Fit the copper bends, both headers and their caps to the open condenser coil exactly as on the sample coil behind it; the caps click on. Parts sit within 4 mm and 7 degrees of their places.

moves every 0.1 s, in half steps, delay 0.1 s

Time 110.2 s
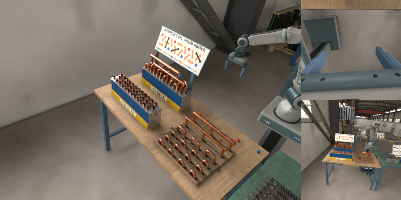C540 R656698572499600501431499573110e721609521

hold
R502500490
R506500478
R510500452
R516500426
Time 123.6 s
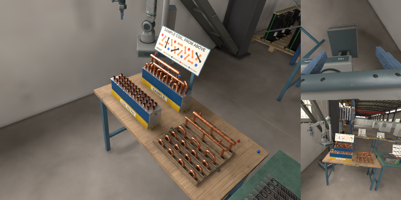C540 R439699813500600500496500600110e514607779

B510500505
B513500507
B517500509
B520500511
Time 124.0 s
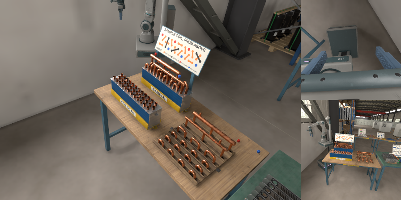C540 R435699811500600500495500600110e510607779

B524500513
B527500514
B531500517
B535500519
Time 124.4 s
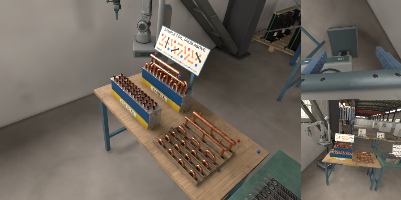C540 R425698807499600500491500600110e501607778

B538501523
B541501525
B544501527
B547501527
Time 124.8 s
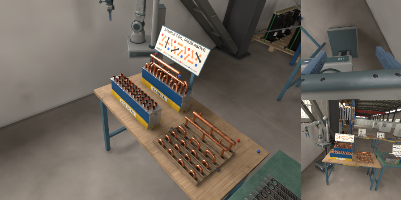C540 R408699800500600500484500599110e486607776

B550501530
R499500498 B553501532
B556502534
B559502537
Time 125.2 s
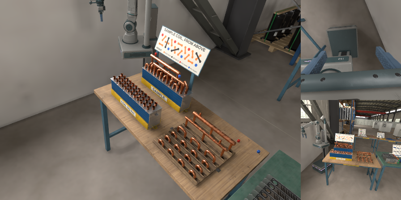C540 R387698789499600500477500597110e466607771

B561502537
B563502537
B566502540
B568503541
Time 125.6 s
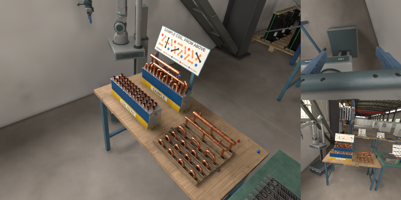C540 R362699772500600500466500594110e443607763

B570503542
B571503543
B573503543
B575503545
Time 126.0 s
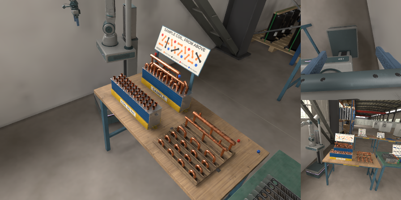C540 R336699751500600500455500589110e417607751

B577504546
B578504546
B579504546
B579504545
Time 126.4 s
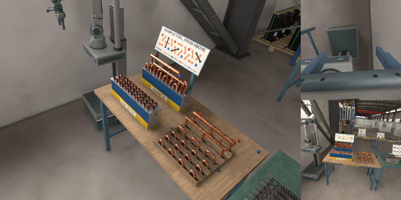C540 R310699723500600500444500583110e391607735

B580504547
B581504548
B581504548
B581504548
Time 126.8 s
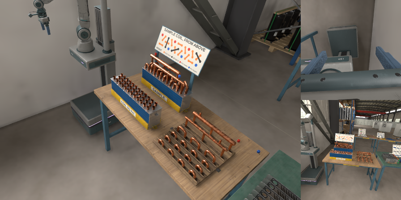C540 R287699691500600500433500574110e366607714

B582504548
B582504548
B581504548
B580504547
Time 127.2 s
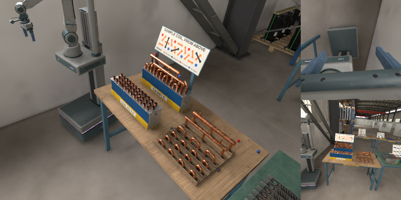C540 R269699655500600500423500564110e344607689

B580504546
B580504546
B579503545
B577503544
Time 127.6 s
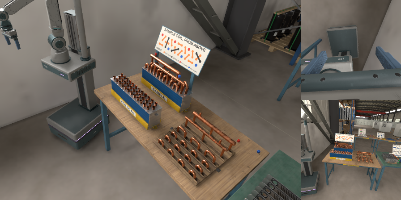C540 R256699618500600500415500553110e325607662

B576503544
B575503545
B573503543
B571503542
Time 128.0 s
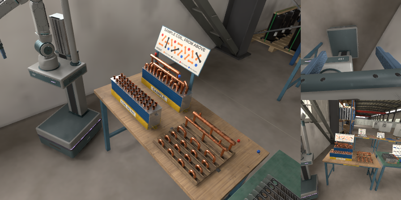C540 R248699581500600500409500541110e311607634

B569503540
B568503538
B566502537
B563502536
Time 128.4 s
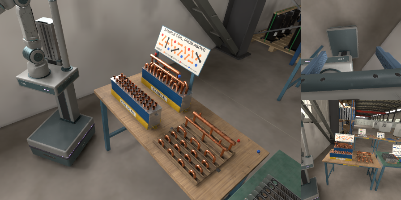C540 R246699547500600500405500530110e302607606

B560502535
B558502535
B556502532
B553502530
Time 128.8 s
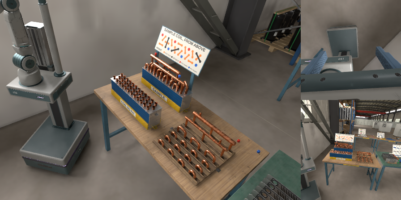C540 R247699517500600500402500520110e297607582

B550501528
B547501526
B544501525
B540501524
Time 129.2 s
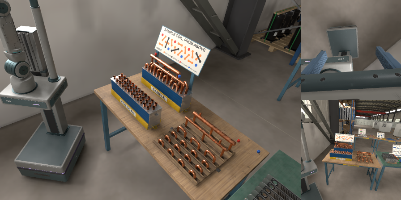C540 R250699492500600500401500511110e294607561

B537501521
B534501519
B531501517
R498500501 B527500514
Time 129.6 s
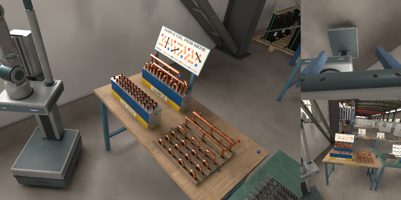C540 R255699474500600500400500504110e293607546

B523500512
B520500511
B517500511
B513500508
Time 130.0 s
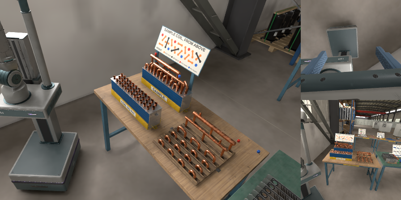C540 R257699462500600500400500501110e294607536

B509500506
B505500505
hold
hold
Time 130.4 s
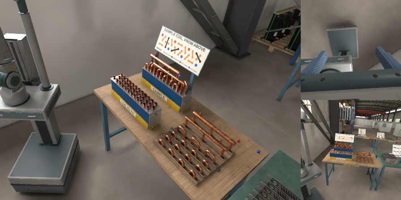C540 R258699458500600500400500499110e294607531

hold
hold
hold
hold
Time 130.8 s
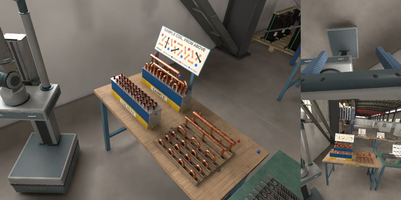C540 R259699458500600500400500499110e294607531

hold
B501500502
B504500505
B508500511
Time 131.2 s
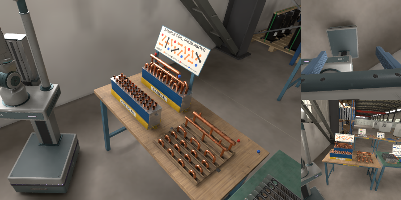C540 R259699457500600500400500498110e294607531

B512500518
B516500524
B520501529
B524501534
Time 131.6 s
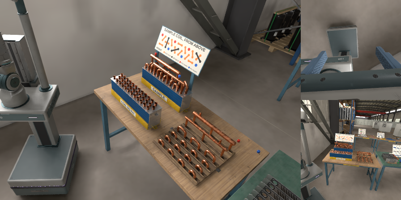C540 R264699450500600499400500493110e294607527

B528501539
R502500499 B531501543
B535501549
B538502555
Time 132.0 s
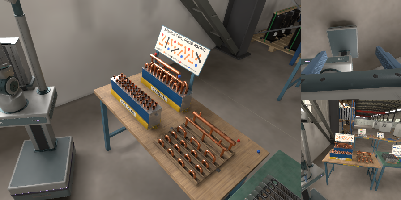C540 R276699436500600500402500481110e296607516

B541502560
B544503565
B547503568
B549503572
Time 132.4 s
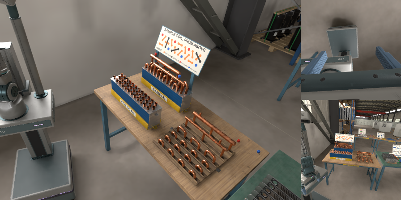C540 R296698417500600499407500464110e302607501

R502500499 B551503574
B553504579
B556504583
B558505585
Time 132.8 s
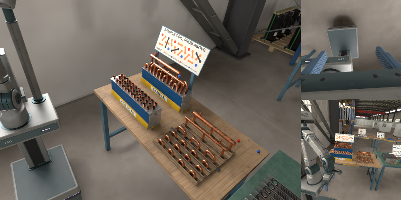C540 R325699400500600500417500445110e312607483

B559505585
B560505588
B561505588
B561506590
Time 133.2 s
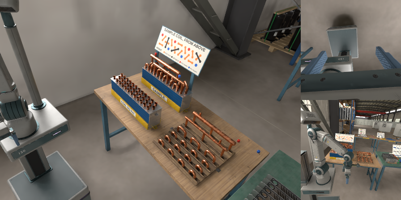C540 R362699388500600500433500426110e329607466

B562506591
B562506590
B562506589
B562506590
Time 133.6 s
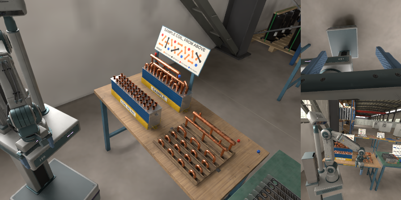C540 R403699385500600500454500411110e351607452

B562506588
B561506586
B559506585
B557505583
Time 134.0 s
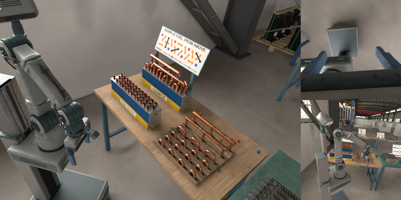C540 R442699394500600500478500402110e375607445

B556505580
B555505577
B553505575
B550504570
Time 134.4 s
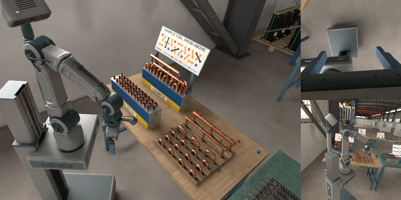C540 R476699410500600500502500400110e398607444

B547504565
B544503561
B542503557
B539503552
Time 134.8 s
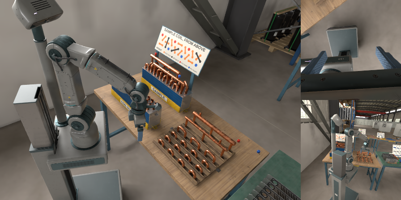C540 R500699430500600500522500402110e418607448

B536502548
B532502542
B529502536
R499500498 B525501531
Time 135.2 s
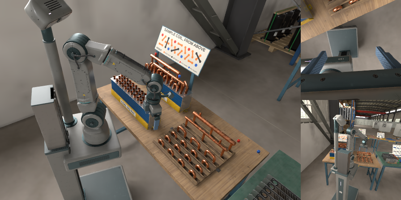C540 R515699448500600500537500407110e432607453

B521501524
B518501520
B514501518
B510501512
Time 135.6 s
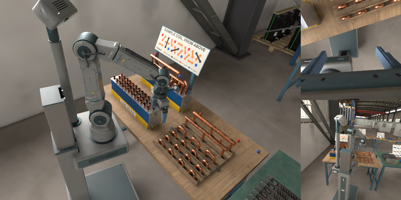C540 R523699458500600500544500410110e440607458

B506501507
hold
hold
hold
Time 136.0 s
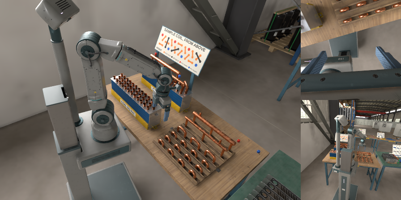C540 R525699460500600500545500411110e443607459

hold
hold
R503514503500504500460 B500500500
R504530505500510500460
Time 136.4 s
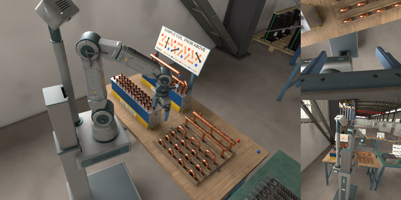C540 R525699461501600500545500411110e443607459

R507544506500520500460
R508548508500530500460
R509548507500536500464
R510548509500540500500
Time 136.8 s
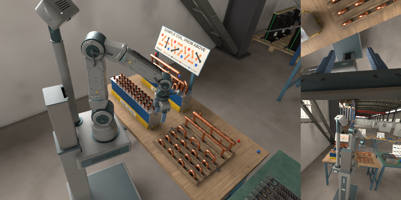C540 R526708462500600500530500405070e448606460

R509548507500540500500
R508548508500540500500
R508548508500540500500
R508548508500540500500
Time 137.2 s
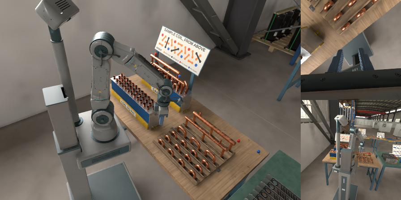C540 R528717463500600500502500400034e456607461

R508548508500538500500
R508548508497538499500
R509548507497540499500
R509548507500540500500
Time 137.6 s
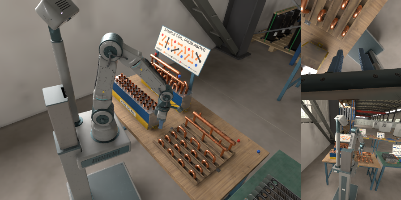C540 R530728465500600499474499403034e465608462

R509548507502540499500
R508548508500538500500
R508546508500538500500
R508546509499540498500
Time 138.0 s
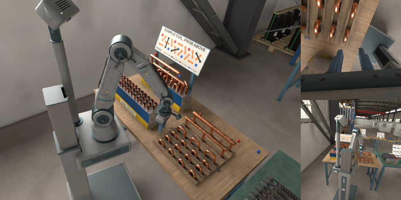C540 R531738466500600500449500414034e475610464

R509548507499540498500
R508550508500538500500
R509554507500532500500
R507556506500524500500
